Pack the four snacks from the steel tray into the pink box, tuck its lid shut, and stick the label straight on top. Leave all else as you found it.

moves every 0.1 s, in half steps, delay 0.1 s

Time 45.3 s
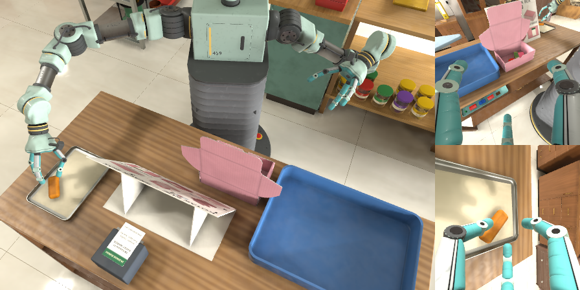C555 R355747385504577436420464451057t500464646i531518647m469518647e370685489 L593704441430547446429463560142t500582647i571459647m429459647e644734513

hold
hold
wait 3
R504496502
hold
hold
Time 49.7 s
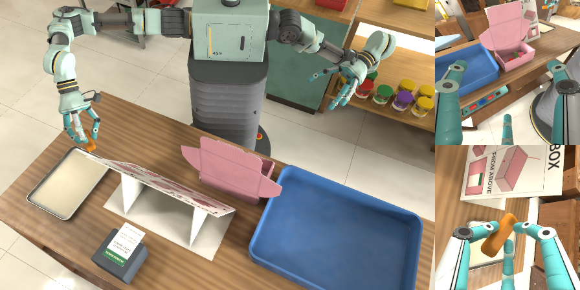C555 R398711402523576439432468434031t500474647i517510645m479514646e367678505 L593704441430547446429463560142t500582647i571459647m429459647e644734513

R637466535500492496500
R638470531499492494500m503495498
R642476526500492496500
R641480522498492496500e522452447
R643486518498492496500e529446436
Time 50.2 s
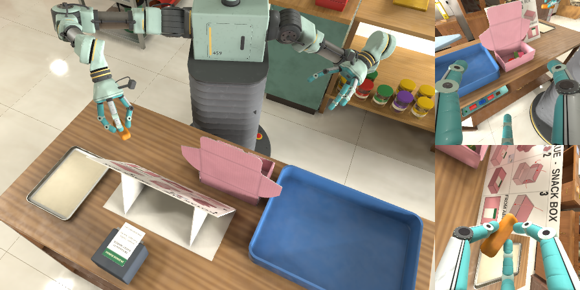C555 R426705408528575440434469431031t500474647i517510645m479513646e368673501 L593704441430547446429463560142t500582647i571459647m429459647e644734513

R643490516e536442427
R644496512500494496500e545444414
R644500506500494496500e557444403
R643506500502494496500
R642512494502494498500
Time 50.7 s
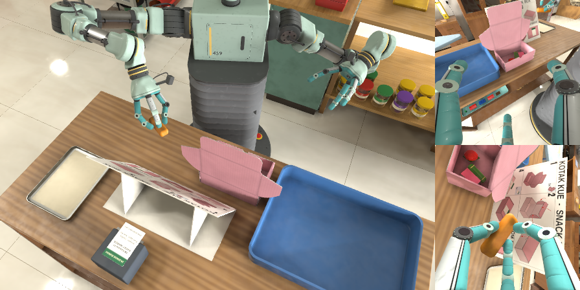C555 R455704410532573440437470429031t500474647i517510645m479513646e376662486 L593704441430547446429463560142t500582647i571459647m429459647e644734513

R642520490502494498500
R639524484500494498500
R636532477500494498500
R632538471502494498500e613494393
R627548466502494500500
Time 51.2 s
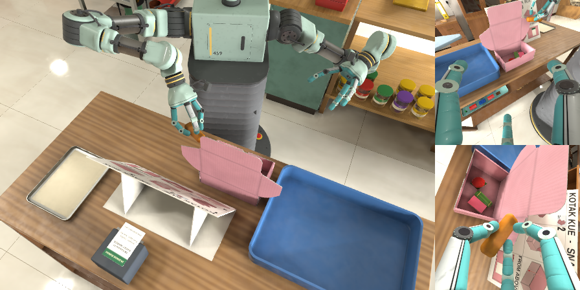C555 R484709407535574442439471426031t500474647i517510645m479513646e395654462 L593704441430547446429463560142t500582647i571459647m429459647e644734513

R623556462502494500500
R614566457502494500500
R603572454502494500500t500504498m502495499
R585574454502494500500
R570572458500494500500
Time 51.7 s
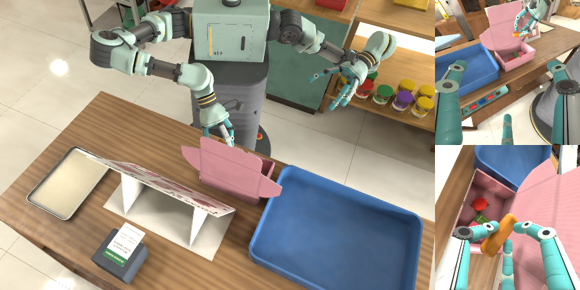C555 R509722398537575446442473423031t500474646i517510645m479513646e418658443 L594704441430547446429463560142t500582647i571459647m429459647e644734513

R550564464500496500500
R537556472500496500500
R522538483
hold
Rm504496499
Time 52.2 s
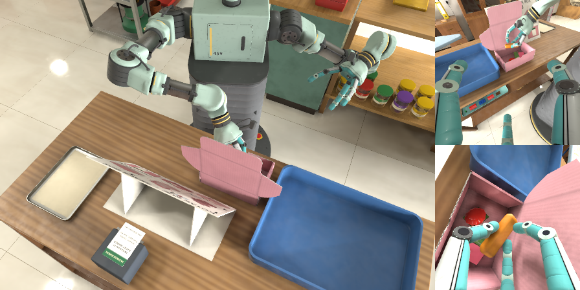C555 R519734392538576447445473421031t500474646i517510645m478512646e429668435 L593704441430547446429463560142t500582647i571459647m429459647e644734513

hold
hold
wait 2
R496496500m505496498
R494496501
hold
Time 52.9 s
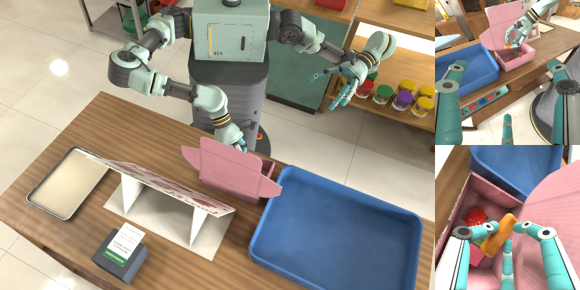C555 R519735391538576447445473421031t500475646i517510645m478513647e430669435 L593704441430546446429463560142t500582647i571459647m429459647e644734513

hold
hold
hold
R507514493
R514534482500498500500
R521554473
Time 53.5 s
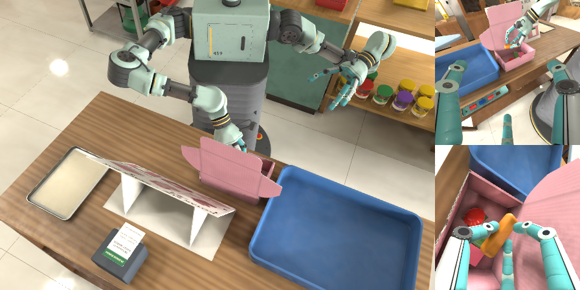C555 R519735391538576447445473421031t500475646i517510645m478513647e430669435 L593704441430546446429463560142t500582647i571459647m429459647e644734513

R521562471500496500500
R519566474500496500500
R515566476500496502500
R510562481
R505554487500498500500
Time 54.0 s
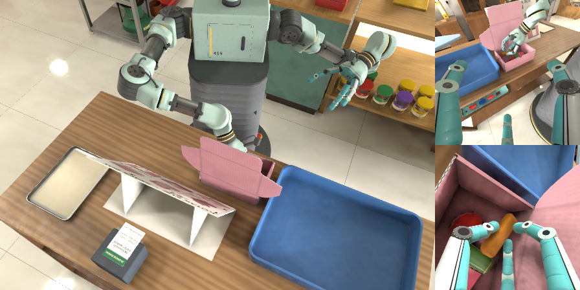C555 R523749385539577449447473420031t500475646i517510645m478513647e435679432 L593704441430546446429463560142t500582647i571459647m429459647e644734513

R501542494
R500530498
R500520500
R498514502
R498508502500500500500
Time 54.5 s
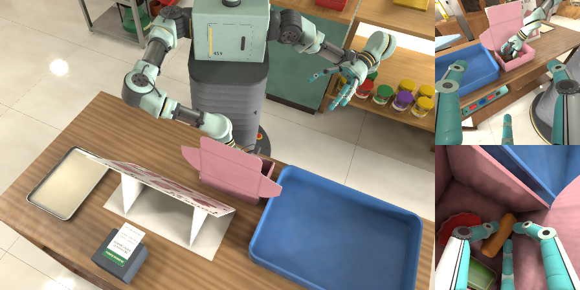C555 R524757383540577449447473419031t500475646i517510645m478513647e437686431 L593704441430546446429463560142t500582647i571459647m429459647e644734513

hold
hold
hold
R498496502t500502500m502497499 Lt500496500i496502500m504502500
R498490502t500501500m501499500 L496498500t500488500i489506500m511506500
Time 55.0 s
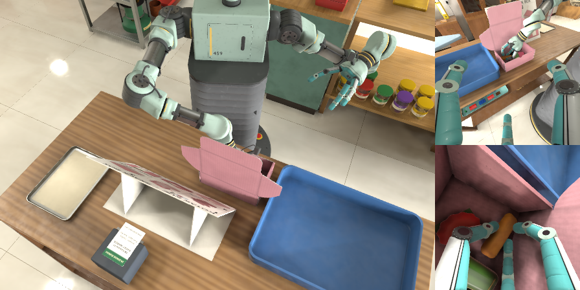C555 R524758383539577449448473419030t500474646i517510645m480513646e437687431 L593704441430546446429463560142t500582647i571459647m429459647e644734513

R498470502t500499500i501500500m499500500 L493498495t500488500i490506500m510506500
R498444502t500498499i502501500m498501500e502454502 L488500487500502498500t500491500i491506500m509506500
R501410506500502496500t500497499i503502500m497501499 L482500482t500494500i491506500m509506500
R502386514499506494500t500496500i504503500m496502500 L477500476500504498500t500495500i490505500m510505500
R502370520499510490500i508505501m494503500 L473502471500504498500t500495500i490505500m510505500
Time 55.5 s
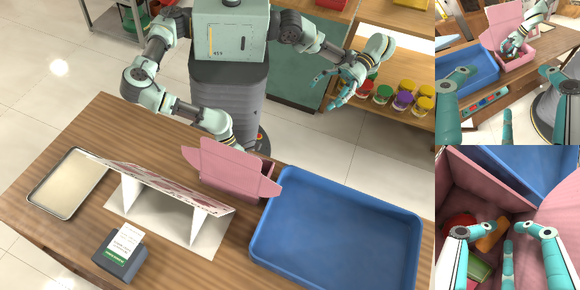C555 R524749383540576449447474419036t500471646i519511645m477514646e437681431 L592705439430547446429464561112t500566647i555469647m445469647e645733511

R502362522499514488500i508504501 L470502465498506496500t500493500i490505500m510505500
R502360522498514486500t500498500i506503501m497501500 L467500459497506494500t500492500i492505500m508505500
R502358520500516484500i503502501 L463498456497508494500t500492500i496502500m504502500
R502358520502516482500 L460494452497510492500t500492500i498502500m502502500
R500356516506518479500 L458492452495512493500t500501500i497502500m503502500
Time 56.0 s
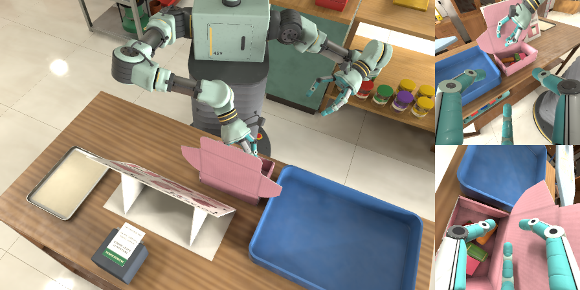C555 R525724387541573445438478424049t500467646i528516646m472517646e433665435 L586705432429549449431466564088t500556647i544475647m456475647e647728506

R495356513508518479500 L461488454495514489500t500494500i485509498m515509498
R493356507510520479500i501500500 L463486456495516489500t500497500i499500500m501500500
R490356503512522481500 L467484457496516486500t500496500e510438447
R490356499512524481500 L471484461497516488500m493496500
R491356495514526482500 L476486463497518488500t500499500i503498500
